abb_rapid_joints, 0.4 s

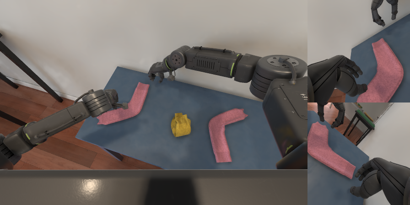R joints 73 23 -99 73 93 -35 -21, 570 -13 213, 0 0 -100, 42 91 0, 24, tips 13 21 105, 18 58 106, 3 57 105, -10 58 103, -23 60 92. L joints 25 47 -56 125 12 -81 69, 436 170 214, 0 0 -100, -99 -10 0, 24, tips 13 -21 104, 18 -57 106, 4 -58 105, -10 -58 102, -23 -60 92. Torso joints 796. Base. Head 0 60. Camera 121 0 776, 50 0 -87, 0 -100 0
T_ROB_R: MoveAbsJ [73.3,23.3,-99.4,72.7,92.7,-34.9,-21.0], vmax, fine, tool0;
T_ROB_R: g_MoveTo 23.8;
T_ROB_R: Set_thumb [12.5,21.1,104.7];
T_ROB_R: Set_index [17.6,57.6,105.7];
T_ROB_R: Set_middle [3.1,57.3,105.4];
T_ROB_R: Set_ring [-10.0,57.5,102.5];
T_ROB_R: Set_little [-23.0,60.0,91.6];
T_ROB_L: MoveAbsJ [24.9,47.4,-55.8,124.6,12.3,-81.0,69.1], vmax, fine, tool0;
T_ROB_L: g_MoveTo 24.0;
T_ROB_L: Set_thumb [12.8,-21.0,104.3];
T_ROB_L: Set_index [17.5,-57.4,105.8];
T_ROB_L: Set_middle [3.5,-57.8,105.0];
T_ROB_L: Set_ring [-10.5,-57.8,102.2];
T_ROB_L: Set_little [-23.2,-59.9,91.7];
Set_torso [796.1];
Set_base [0.0,0.0,0.0];
Set_head [-0.1,60.1];

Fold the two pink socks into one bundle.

T_ROB_R: MoveAbsJ [73.3,23.4,-99.5,72.9,92.7,-34.8,-20.9], vmax, fine, tool0;
T_ROB_R: g_MoveTo 23.6;
T_ROB_R: Set_thumb [12.6,21.4,104.6];
T_ROB_R: Set_index [17.6,57.5,105.7];
T_ROB_R: Set_little [-22.6,60.1,91.9];
T_ROB_L: MoveAbsJ [24.9,47.4,-55.8,124.7,12.2,-81.2,69.1], vmax, fine, tool0;
T_ROB_L: g_MoveTo 23.6;
T_ROB_L: Set_thumb [12.8,-21.2,104.0];
T_ROB_L: Set_little [-23.2,-59.8,91.7];
Set_base [17.0,-13.3,9.1];
